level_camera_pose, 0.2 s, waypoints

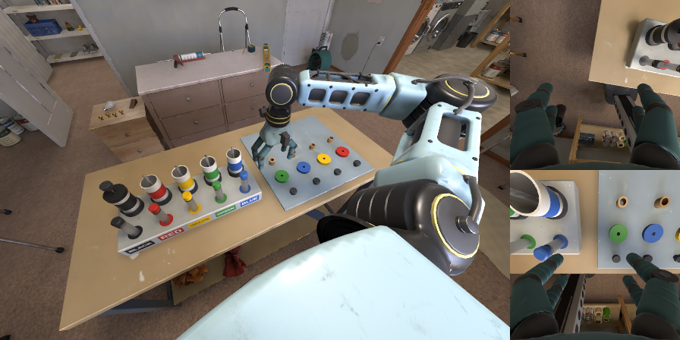R 57 396 362, -1 100 0, 90 1 43, 86, tips 18 -51 131, 19 51 131, -19 50 131, -19 -51 131. L -520 268 32, 0 100 0, 81 0 58, 112, tips 19 66 131, 19 -66 131, -19 -66 131, -19 66 131. Base. Head -35 52. Camera 592, 0 79 62, 100 0 0
R514599340499600500590501543086t500500500i500500500m500500500r500500500 L370567258500600500581500558112t500500500i500500500m500500500r500500500 B500500500 E500500

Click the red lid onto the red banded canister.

R529602348501600500590499543087r500500499
